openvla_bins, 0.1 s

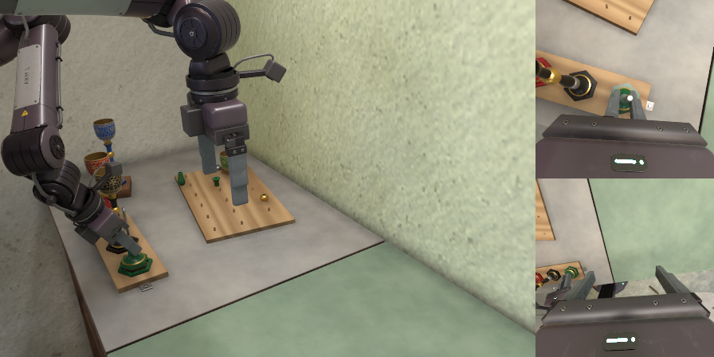R -63 2 716, 6 91 42, 43 35 -83, 110. L -272 135 1006, 44 61 66, 66 27 -70, 16. Base. Camera 1406, -6 -91 -42

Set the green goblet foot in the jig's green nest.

128 128 128 128 128 128 255 129 128 128 128 128 128 27 128 128 128
